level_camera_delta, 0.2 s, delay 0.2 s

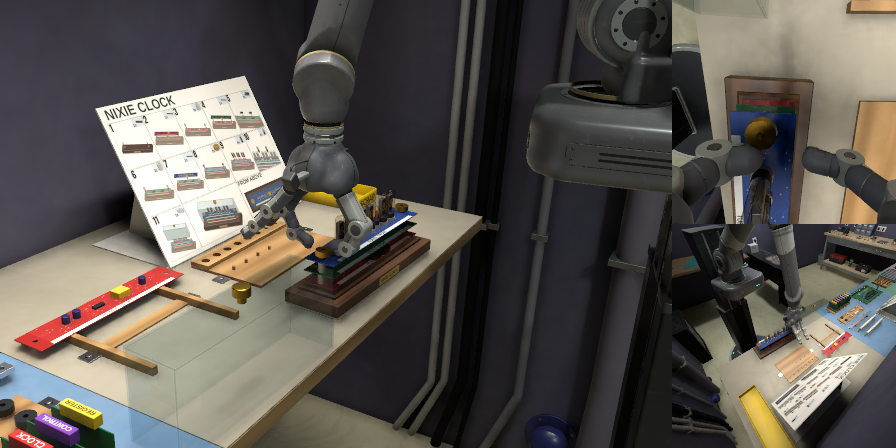R -11 453 1051, 0 100 0, -85 0 53, 31, tips 0 -30 158, 30 122 159, 0 25 160, -30 124 157. Base. Camera 541, 1 36 93, 100 -3 0

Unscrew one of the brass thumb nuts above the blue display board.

R505500473500500500498t500503499i500502498m500500500r500500500 B500500500
